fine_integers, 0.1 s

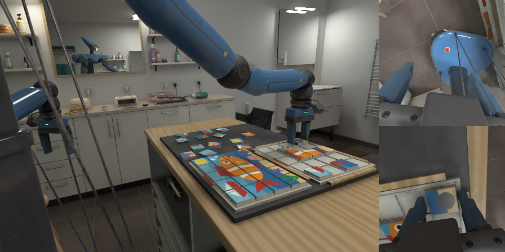R 484 -655 898, -1 0 -100, 58 -81 -1, 57. L 235 217 911, 0 0 -100, 0 -100 0, 94. Base. Camera -368 -460 1172, 93 25 -25, 25 -97 -6
48410,-65470,89767,-29857,-9632,67,5693,23539,21706,91068,31376,-18,-4,9400,0,0,0

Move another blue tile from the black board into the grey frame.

48373,-65570,89831,-29866,-9628,16,6193,23504,21680,91101,31380,-18,1,9400,-15,-12,-2
